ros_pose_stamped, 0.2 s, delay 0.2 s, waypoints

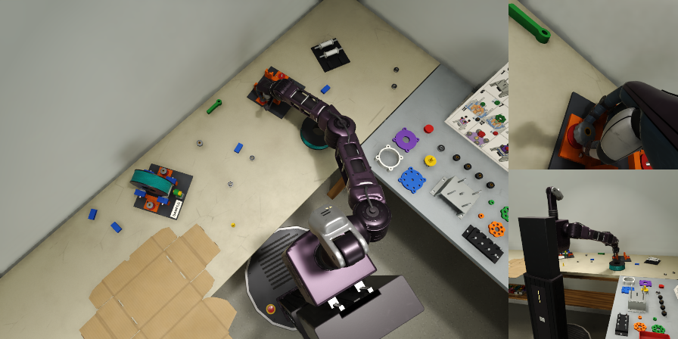R 688 -191 37, 0 0 -100, 98 18 0, 7, tips 5 26 104, 18 54 105, 6 38 58, -8 34 53, -18 33 47. Base. Camera 93 168 1305, 26 -13 -96, -48 -87 -1
pose: {position: {x: 0.6878, y: -0.1907, z: 0.0370}, orientation: {x: 0.639, y: 0.769, z: 0.000, w: 0.002}}
gripper: {position: 0.0070}
thumb: {thumb_x: 0.0051, thumb_y: 0.0262, thumb_z: 0.1037}
index: {index_x: 0.0176, index_y: 0.0537, index_z: 0.1053}
middle: {middle_x: 0.0057, middle_y: 0.0379, middle_z: 0.0582}
ring: {ring_x: -0.0077, ring_y: 0.0341, ring_z: 0.0532}
little: {little_x: -0.0177, little_y: 0.0329, little_z: 0.0475}
base: {forward: 0.0000, left: 0.0000, turn_left: 0.000}

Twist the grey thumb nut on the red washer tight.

pose: {position: {x: 0.6874, y: -0.1895, z: 0.0375}, orientation: {x: 0.642, y: 0.767, z: -0.001, w: 0.001}}
gripper: {position: 0.0122}
thumb: {thumb_x: 0.0139, thumb_y: 0.0206, thumb_z: 0.1036}
index: {index_x: 0.0116, index_y: 0.0578, index_z: 0.1051}
middle: {middle_x: 0.0057, middle_y: 0.0379, middle_z: 0.0574}
ring: {ring_x: -0.0077, ring_y: 0.0341, ring_z: 0.0534}
little: {little_x: -0.0175, little_y: 0.0329, little_z: 0.0475}
